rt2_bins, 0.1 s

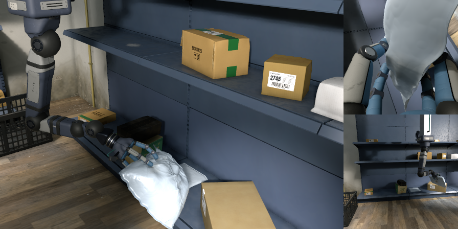R 167 -363 493, 37 -80 -47, 50 59 -63, 72, tips 0 -35 155, 37 25 151, 9 54 155, -39 -3 154. Base. Camera -699 -1280 1217, 68 62 -38, 68 -74 1

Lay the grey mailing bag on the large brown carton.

0 128 128 128 128 128 128 157 128 128 128 128 128 128 128 128 128 128 128 128 128 125 129
